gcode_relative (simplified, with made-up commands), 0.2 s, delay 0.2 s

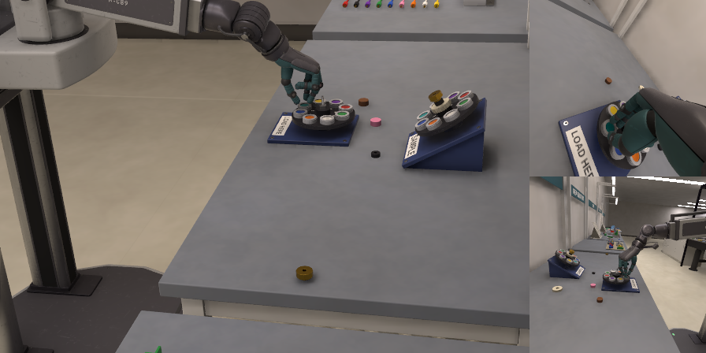R 618 35 75, 0 0 -100, 87 50 0, 12, tips 15 34 122, 24 60 122, 7 63 124, -8 31 78, -18 32 70. Base. Camera 969 -1817 831, -21 87 -45, 98 20 -7

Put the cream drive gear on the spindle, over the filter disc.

G91 G1 X0.0 Y0.0 Z0.0 A0.0 B0.0 C0.0 S10.5
